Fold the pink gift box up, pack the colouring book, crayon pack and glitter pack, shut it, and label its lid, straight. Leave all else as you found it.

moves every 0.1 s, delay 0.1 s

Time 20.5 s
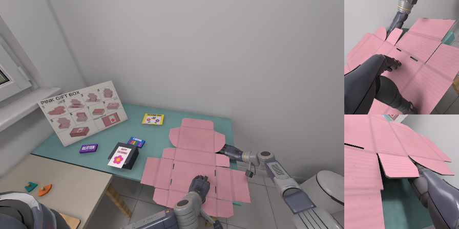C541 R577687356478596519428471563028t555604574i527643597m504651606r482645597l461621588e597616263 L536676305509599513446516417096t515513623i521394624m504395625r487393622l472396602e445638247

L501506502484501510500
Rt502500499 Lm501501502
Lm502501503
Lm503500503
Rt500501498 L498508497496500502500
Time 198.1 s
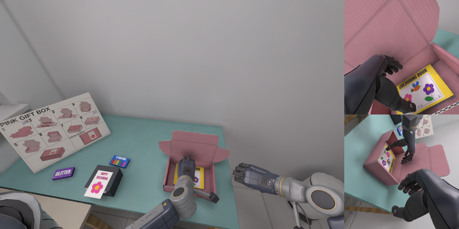C541 R575643308508587549406491532040t515520625i521574625m504574625r488575622l472577609e609609202 L522660325507595531480532407084t515504624i521405626m504405625r488404621l473407608e447638244

L474466499490514503500t500498500
L463478497494510501500
L453491496
L448496495
L448496495
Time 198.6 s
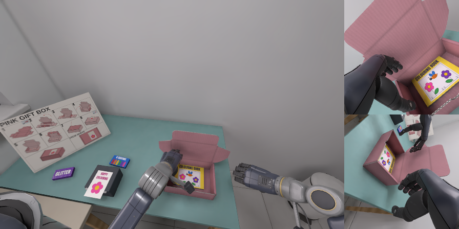C541 R575643308508587549406491532040t515520625i521574625m504574625r488575622l472577609e609609202 L503648324509598519465521409082t515501624i521405626m504405625r488404621l473407608e446638236

L449495494500500501500
L450493492
L451490489
L452488486
L453486483
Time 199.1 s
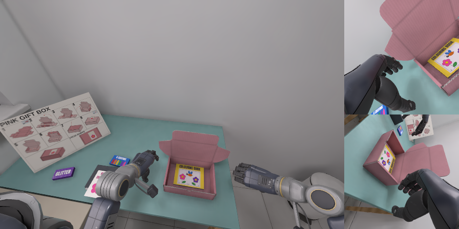C541 R575643308508587549406491532040t515520625i521574625m504574625r488575622l472577609e609609202 L476644319508598519465521409082t515502624i521405626m504405625r488404621l473407608e447633219

L457486484
L473492490
hold
L499500499
hold
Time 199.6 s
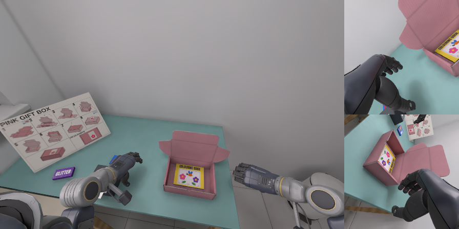C541 R575643308508587549406491532040t515520625i521574625m504574625r488575622l472577609e609609202 L462640314508598519464521409082t515502624i521405626m504405625r488404621l473407608e451631214

hold
L501499500
L504497502501501499500
L507495505503502497500e505503506
L510492508504503496500e508505509
L513489511505504496500e508506513
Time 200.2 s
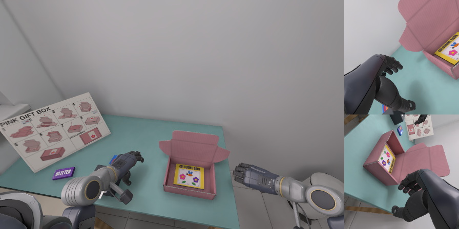C541 R575642308509587549406491532040t515520625i521574625m504574625r488575622l472577609e609609202 L464638316510597521463523410082t515502624i521405626m504405625r488404621l473407608e452631215

L517486514506506495500e507506516
L518483515507506494500e507507519
L518479517509507495500e506507522
L519475518511508496500e503507524
L519473519512510497500e501507528
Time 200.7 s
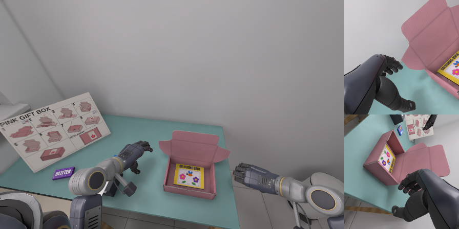C541 R575642308508587549406491532040t515520625i521574625m504574625r488575622l472577609e609609202 L473630324521593531457537418082t515502624i521405626m504405625r488404621l473407608e456635225

L517472518512511498500e498507530
L514472516512511500500e493505531
L513473514512511502500
L511476512512512504500
L508481509511513506500e479501527
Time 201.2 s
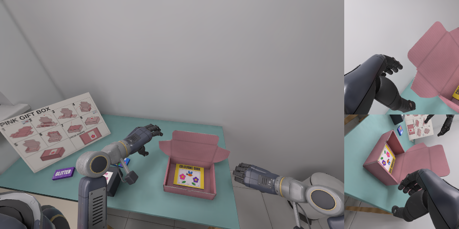C541 R575642308508587549406491532040t515520625i521574625m504574625r488575622l472577609e609609202 L483615334529584545443553438082t515502624i521405626m504405625r488404621l473407608e453638241

L505488506510513508500e473499523
L501495503508512510500e468497519
L499502500506512511500e466494515
L495510497503511512500e464492510
L492516494501511513500e463490505
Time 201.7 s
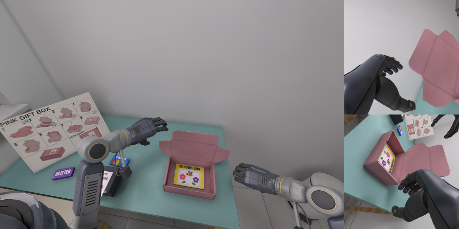C541 R575642308508587549406491532040t515520625i521574625m504574625r488575622l472577609e609609202 L485610338527581552422550463082t515502624i521405626m504405625r488404621l473407608e437637253

L489521492498510513500e463488501
L486525490496509512500e464486496
L483528487494508511500e467486492
L481529485493507510500e469486490
L481529483493506509500e472486488
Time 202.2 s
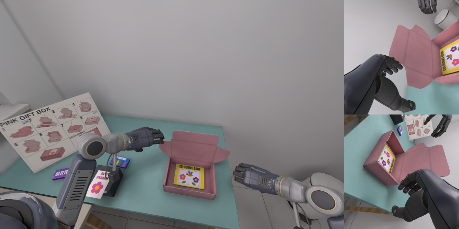C541 R575643308508587549406491532040t515520625i521574625m504574625r488575622l472577609e609609202 L478623333516588544407529477082t515502624i521405626m504405625r488404621l473407608e419631253

L482527482492505508500e476486487
L483524482492503507500e481487488
L485521484493502505500e484488488
L487517486494502504500e488491490
L490512489495502503500e491493493
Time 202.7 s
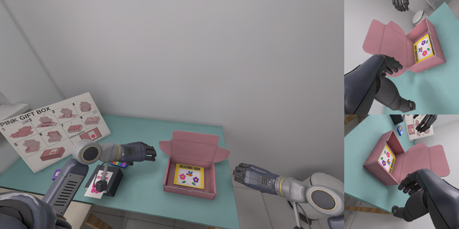C541 R575642308508587549406491532040t515520625i521574625m504574625r488575622l472577609e609609202 L469637324507595531403513482082t515502624i521405626m504405625r488404621l473407608e407624245

L494507492e494495496
L497503495498500501500e497498498
Le499499500
hold
L500500500
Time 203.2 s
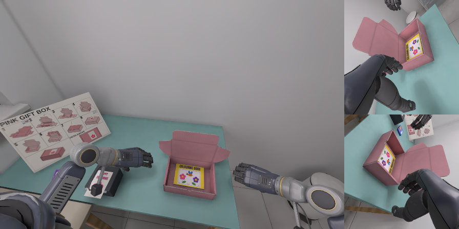C541 R575642308508587549406491532040t515520625i521574625m504574625r488575622l472577609e609609202 L466641320504597525402509483082t515502624i521405626m504405625r488404621l473407608e404621243

hold
L490501506498503500500t500508500i500492500m500492500r500493500l499491496
L469503520495510502500t500515496i500484495m500484497r500484498l499484491
L453504532492515502500t500519493i500481492m500482494r500483495l500484491
L448504536491516502500t499514493m500486494r500487494
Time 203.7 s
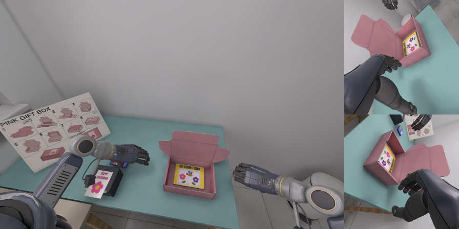C541 R575642308508587549406491532040t515520625i521574625m504574625r488575622l472577609e609609203 L457642326504598520400506492096t516512622i521393623m504393624r487392620l473396603e400618249

L448503536491516503500r500493496
L449503535491516503500t500503498l499496497e488464551
L456507531492514502500l499496497e496468547
L466514523495510502500l499496497
L478522514497506502500l499497497
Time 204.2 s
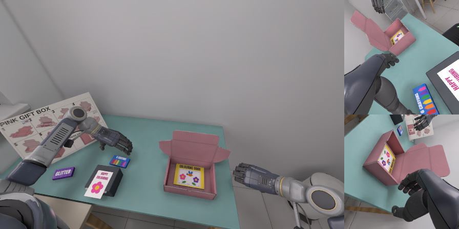C541 R575642307509587549406491532040t515520625i521574625m504574625r488575622l472577609e609609202 L431645343504600502402504520096t515523617i521384618m504383619r487383615l472388597e393601274

L488529506498503502500
L495534501
L499535500
L501528499l499497497e506507502
L500514499
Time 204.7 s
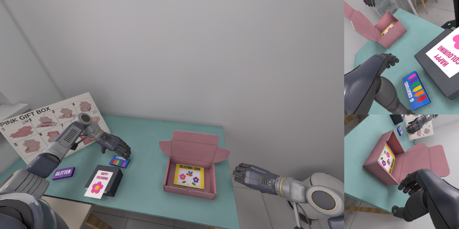C541 R575642307509587549406491532040t515520625i521574625m504574625r488575622l472577609e609609202 L427662346503600499403503524096t515523617i521383618m504383619r487383615l472389597e398602282

hold
hold
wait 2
L501499499
hold
hold
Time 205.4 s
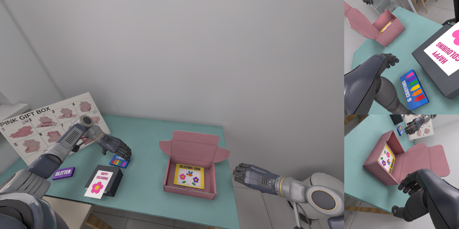C541 R575642307509587549406491532040t515520625i521574625m504574625r488575622l472577609e609609202 L427664346502600500403502524096t515523617i521383618m504383619r487383615l472388597e398603282

hold
L501507499t500497502m500501500r500503502l499500500
L502514499500501500500t500492503i500504502m500503501
L502516499t500499501i500503502m500503502r500502501
L501515499t500496501i500503501m500502500
L500514499t500485504i500508503m500504501
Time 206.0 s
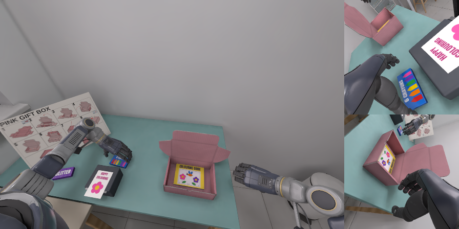C541 R575642307509587549406491532040t515520625i521574625m504574625r488575622l472577609e609609202 L427669346502600500403502525096t515518619i521386619m504385620r488385617l472390598e400604283

L500513499t500498501i500501501m500501501
L500512499t500493502i500504502m500502501
L500511499t500510497i500496498m500498500
L500507499
hold
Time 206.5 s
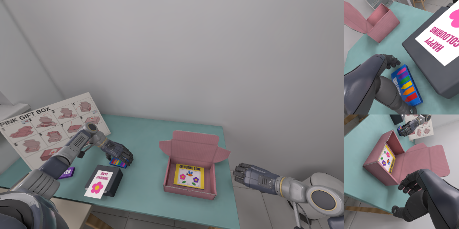C541 R575642307509587549406491532040t515520625i521574625m504574625r488575622l472577609e609609202 L427676346502600500403502525096t515512621i521390621m504388621r488385617l472390598e402606284

Li500498500
hold
Lt500496503i500502502m500504503r500503502l500508505
Lt500495503i500506504m500505503r500504503l500509506
Lt500493503i500507504m500505503r500504503
Lt500492503i500508504m500506502r500505503l500505502
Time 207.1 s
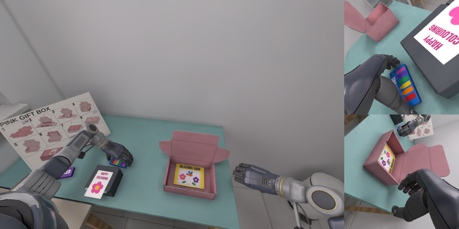C541 R575642307509587549406491532040t515520625i521574625m504574625r488575622l472577609e609609202 L427677346502600500403502524096t515517621i521388621m504389623r488388619l472398603e403607284

Lt500496502i500507503m500505502r500506502l500504502
Lt500497502m500505501r500506501l500502501
Lt500501499i500499499m500505500r500505500l500496498
Lt500501500m500505500r500506500l500499500
Lm500505500r500506500l500501501
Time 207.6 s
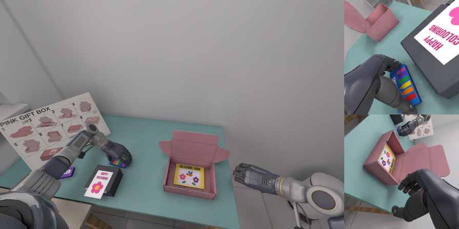C541 R575642307509587549406491532040t515520625i521574625m504574625r488575622l472577609e609609202 L427677346502600500403502525096t515512623i521396625m504397625r488396621l472401605e403607284

Lt500501500m500505500r500506500l500501500
Lt500498501i500499500m499500500r500503500l500502501
Lt500491503i500502501m500500501
Lt500484504i500505501m500501500r500502501
Lt500482504i500507502m501504500r500504501
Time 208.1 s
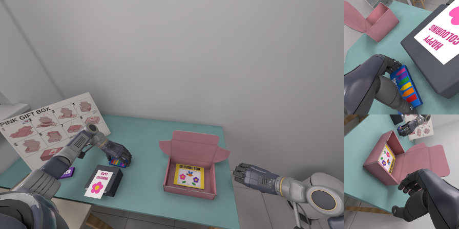C541 R575642307509587549406491532040t515520625i521574625m504574625r488575622l472577609e609609202 L427677346502600500403502525096t515514622i521398625m504400625r488401621l472402606e403607284

Lm500505500
Lr500503501
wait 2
L500495499
L500490500
L500484500
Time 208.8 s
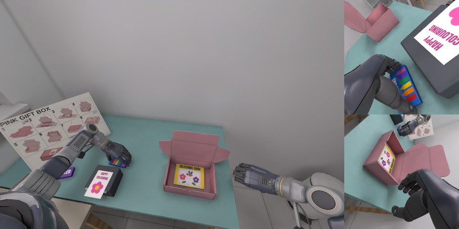C541 R575642307509587549406491532040t515520625i521574625m504574625r488575622l472577609e609609202 L427676346502600500403502525096t515512623i521399626m504401625r487401622l472403606e403607284

L500478499e492491499
L500469499
L500460499
L502452499500499500500
L505449497500497500500e487486494
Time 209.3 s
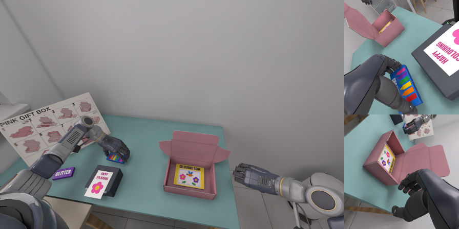C541 R575642307509587549406491532040t515520625i521574625m504574625r488575622l472577609e609609202 L427662346502600500403502524096t516512623i521399626m504401625r487401622l472403606e398603282

L512460493501490498500e488495486
L520476490502483497500
L527490487502478496500t498485503m500505500r501502500
L532498485502474496500
L534502484503472495500
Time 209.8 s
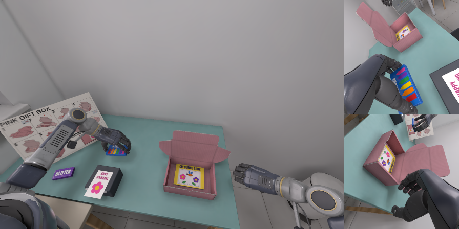C541 R575642307509587549406491532040t515520625i521574625m504574625r488575622l472577609e609609202 L436645343505600503400505502096t515512623i521399626m504401625r487401622l472403606e394604271

L535502483503472495500e514530457
L535502483503472495500e519528459
L535502483503473495500
L535502483503473495500
L534501485503472496500e531522464
